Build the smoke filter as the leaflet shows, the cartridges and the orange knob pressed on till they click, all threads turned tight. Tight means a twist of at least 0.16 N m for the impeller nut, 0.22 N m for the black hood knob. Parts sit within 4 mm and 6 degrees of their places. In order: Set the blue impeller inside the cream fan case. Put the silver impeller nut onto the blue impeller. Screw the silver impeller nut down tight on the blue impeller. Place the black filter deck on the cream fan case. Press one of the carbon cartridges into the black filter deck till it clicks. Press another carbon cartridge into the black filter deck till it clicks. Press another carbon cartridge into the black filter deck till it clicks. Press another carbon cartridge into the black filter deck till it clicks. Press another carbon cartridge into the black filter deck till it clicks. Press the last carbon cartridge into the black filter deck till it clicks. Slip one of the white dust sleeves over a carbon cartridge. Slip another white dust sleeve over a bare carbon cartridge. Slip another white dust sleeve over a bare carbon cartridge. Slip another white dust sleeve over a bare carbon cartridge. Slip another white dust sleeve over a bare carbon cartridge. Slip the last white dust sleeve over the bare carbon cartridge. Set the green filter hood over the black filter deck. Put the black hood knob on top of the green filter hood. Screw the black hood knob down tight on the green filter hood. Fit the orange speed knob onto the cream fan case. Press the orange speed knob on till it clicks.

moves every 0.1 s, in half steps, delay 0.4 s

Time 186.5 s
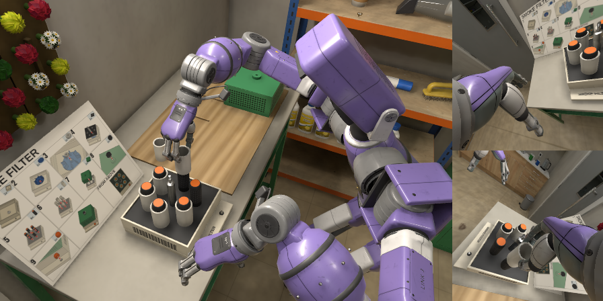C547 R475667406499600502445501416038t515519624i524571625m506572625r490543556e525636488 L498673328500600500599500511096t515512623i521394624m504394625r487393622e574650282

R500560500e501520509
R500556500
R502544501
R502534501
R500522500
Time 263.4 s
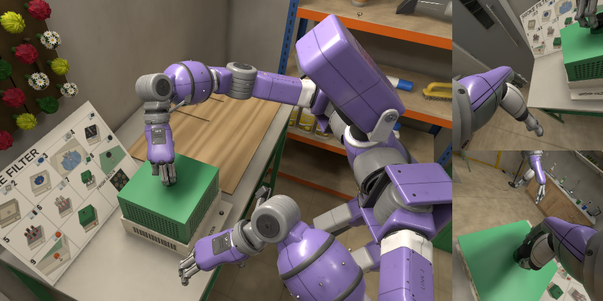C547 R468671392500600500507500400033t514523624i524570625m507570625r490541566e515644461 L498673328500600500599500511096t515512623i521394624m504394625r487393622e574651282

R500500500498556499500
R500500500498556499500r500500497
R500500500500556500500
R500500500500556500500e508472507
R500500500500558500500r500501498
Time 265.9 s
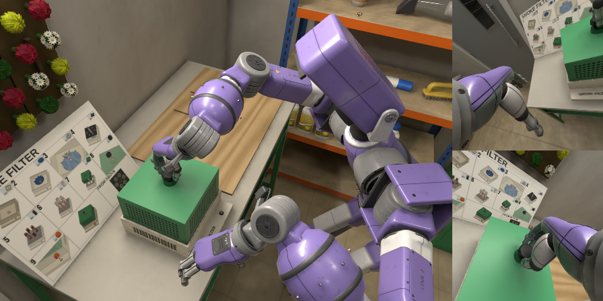C547 R468671391499600501431499572030t510524624i525568625m507570626r490542556e519627441 L498673328500600500599500511096t515512623i521394624m504394625r487393622e574650282

R500500500
hold
R500500500500502500500
R500500500500508500500
R500500500500512500500e503496486
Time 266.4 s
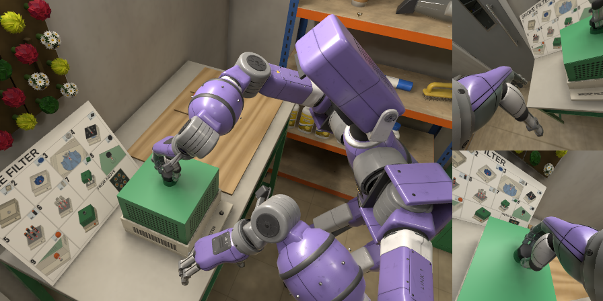C547 R468671391499600501430499572030t512524624i525568625m506569625r490543556e519627440 L498673328500600500599500511096t515512623i521394624m504394625r487393622e574651282

R500500500500514500500t511532489i496485496e506490483
R500500500499516502500
R500500500499516502500
R500500500500516500500t513532489i497484495
R500500500500498500500
hold
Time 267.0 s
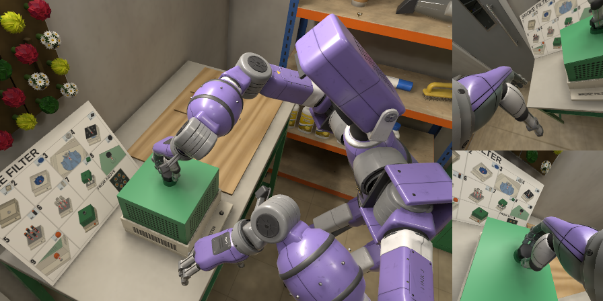C547 R468671391499600501436499577030t511524624i525568625m506570625r490543556e520626438 L498673328500600500599500511096t515512623i521394624m504394625r487393622e574651282

hold
hold
hold
R500500500500508500500
R500500500500514500500
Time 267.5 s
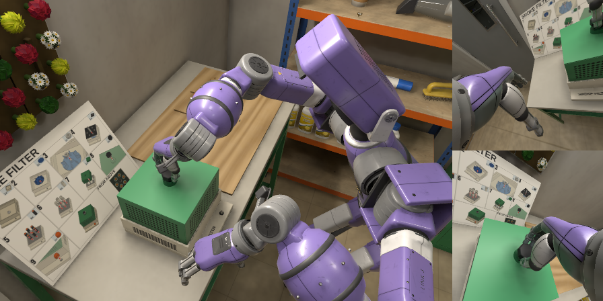C547 R468671391499600500438499578030t513524624i524569625m506570625r490543556e520626438 L498673328500600500599500511096t515512623i521394624m504394625r487393622e574651282

R498500499500516500500
R500500500500500500500t513532489
hold
hold
hold
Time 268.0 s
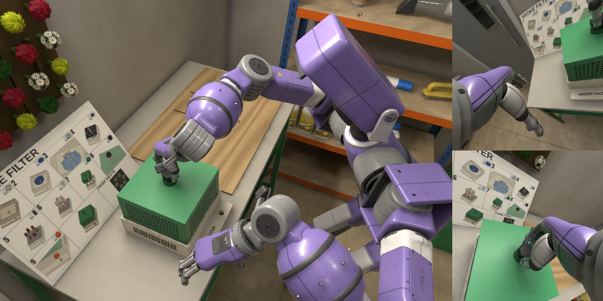C547 R468671391499600500442499582030t512524624i524568625m506570625r490543556e520626436 L498673328500600500599500511096t515512623i521394624m504394625r487393622e574651282

hold
Rt513531489
R500500500500500500500t506515496i498492498m500493497
R500500500500496500500t500499500i500501500m500500501
R500500500500494500500m500501500
R500496500500494500500t500499500i500502500m500502500
R502480501t501499500i500502500m500502500
R507462505t500497500i500503500m500503500
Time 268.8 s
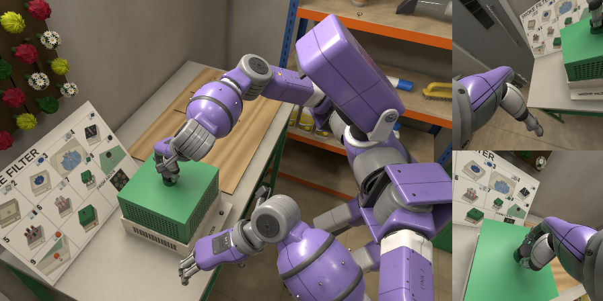C547 R468671391499600500439499580031t513523624i524569625m506570625r490543556e520627437 L498673328500600500599500511096t515512623i521394624m504394625r487393622e574651282

R518456520t501492500i500508500m500508500r500498504e514460520
R530464534t501488500i499513500m500513500r500499505e515454540
R531478537i499510500m500510500r500499505e511468547
R525492531t501494500m500505499r500499506
R513500516t501498500
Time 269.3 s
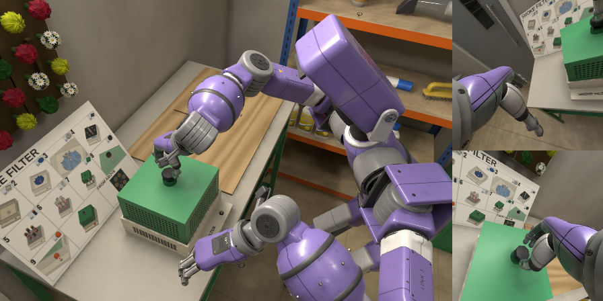C547 R469666392499600500437499577038t513520624i525573626m506573626r490543556e521624438 L498673328500600500599500511096t515512623i521394624m504394625r487393622e574651282

Rr500499504
hold
R500500500
Ri500501500
Rt500498500i499504500m500495499
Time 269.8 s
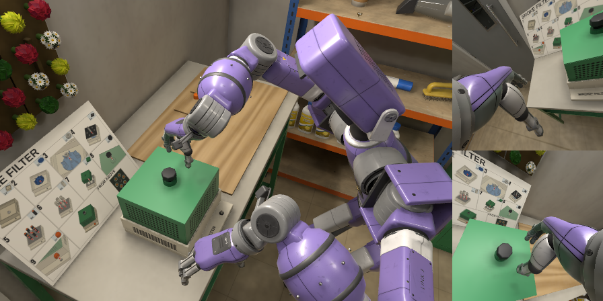C547 R475662399499600500437499577060t515509624i524584626m506584625r490541565e523618448 L498673328500600500599500511096t515512623i521394624m504394625r487393622e574651282

Rt500492501i497511501m499479490
Rt500484500i494517499m499466472
Rt500482499i493517498m500467457
Rt500487498m502480464
hold
Rm500498493
Rm500500495
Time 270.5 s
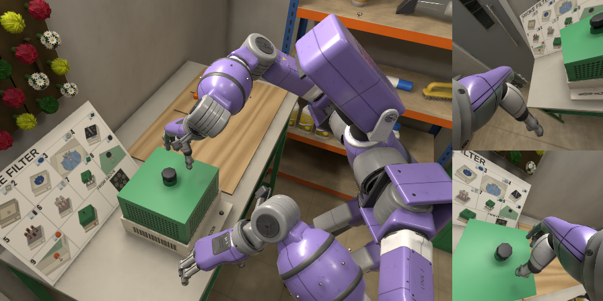C547 R475662399499600500437499578063t515501625i521595626m505563614r490541565e523618448 L498673328500600500599500511096t515512623i521394624m504394625r487393622e574651282

R501498503t500507501i499498501
R500490513t500512501i499492501
R500484530t500515501i499489501
R500490553500498500500t500513500i500487501r500500501
R501504573503496499500t500512500i500487500
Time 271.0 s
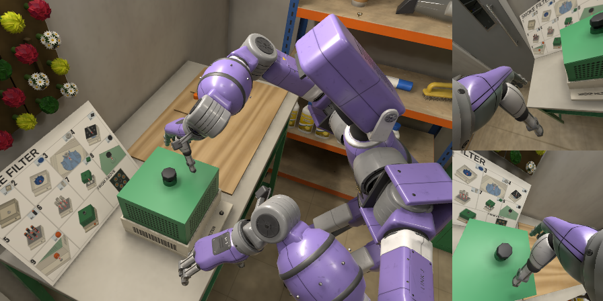C547 R475662399499600500437499578071t515488623i516605624m506544576r490541565e523618448 L498673328500600500599500511096t515512623i521394624m504394625r487393622e574651282

R500520592505492498500t500514500i500487500e509504586
R500530604506488496500t500510500i500489500e513508597
R500534611508484495500i500488500e518518602
R499538617509482493500t500503500i500495500e524522603
R500542615509482493500i500495500e530528598
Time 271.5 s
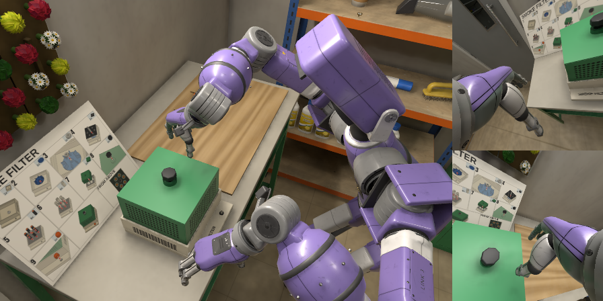C547 R475661412499600501435498576042t515508624i515588625m506544575r490541566e524617463 L498673328500600500599500511096t515512623i521394624m504394625r487393622e574651282

R501542618511482493500t500502500i500497500e537530597
R501542613511482493500t500503500e541532590
R499540613511482493500t501507499i501492499m500500499r500500499e547534586
R500540615509480493500t500501500i500499500r500499500e551540581
R501542618509480493500t500501500i500501500e557540576
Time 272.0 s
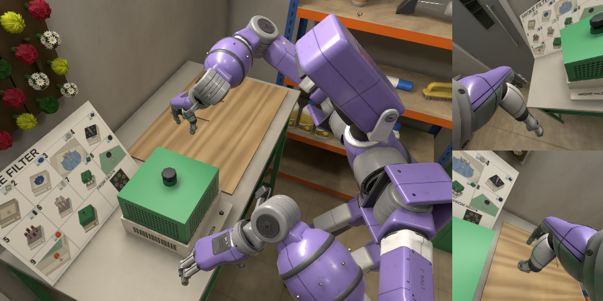C547 R475670439503600508425497566028t515517624i515576625m506544575r490541566e529622484 L498673328500600500599500511096t515512623i521394624m504394625r487393622e574651282

R500542615510482495500e558552573
R501540613510482495500m500500501e557558564
R501542613510482495500e562552557
R499542617510482495500e565542550
R501542618511482493500
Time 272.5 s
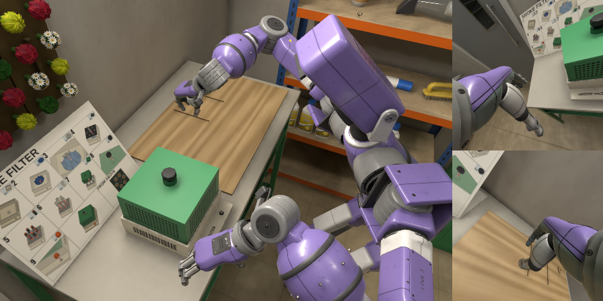C547 R475682473507598519414497550022t515521624i515572625m506544574r490540566e545634510 L498673328500600500599500511096t515512623i521394624m504394625r487393622e574651282

R502542616509480493500
R501542613508482495500
R501542613510482495500
R501542607508486496500
R502540592505490498500
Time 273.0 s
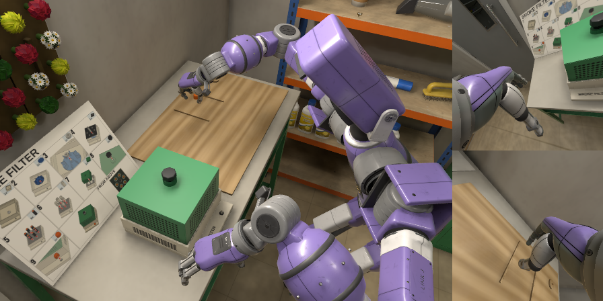C547 R476692501508596528407497537023t515521624i515573625m506544575r490540566e558644520 L498673328500600500599500511096t515512623i521394624m504394625r487393622e574651282

R501536577
R501532560502498501500
R501528539
R501522522
R498512510
